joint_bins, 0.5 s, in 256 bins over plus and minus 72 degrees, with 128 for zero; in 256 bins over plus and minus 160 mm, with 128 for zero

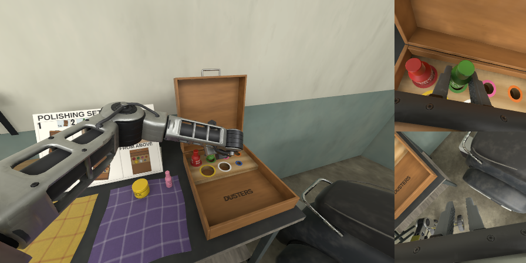R joints 116 87 -80 128 -79 102 43, 338 -341 269, 35 1 -94, 0 -100 -1, 22. L joints 93 9 -109 79 -128 85 109, 592 80 84, 60 37 -71, 52 -85 0, 30. Torso joints 354. Base. Head 15 30. Camera 127 23 452, 84 22 -50, 25 -97 0

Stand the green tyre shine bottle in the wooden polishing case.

128 128 128 128 128 128 128 50 125 127 127 126 126 126 129 1 128 128 128 128 128 128
